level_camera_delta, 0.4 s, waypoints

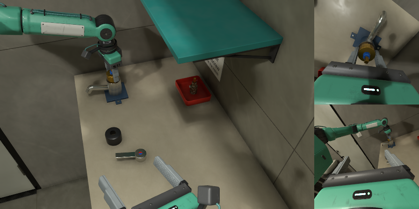R -49 442 254, -58 7 81, 78 33 54, 110. L -185 677 826, 0 100 1, -55 0 84, 48. Base. Camera 773, -1 72 70, 100 1 0

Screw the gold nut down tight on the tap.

R501500500500500500500 L499500500499605501490 B500500500
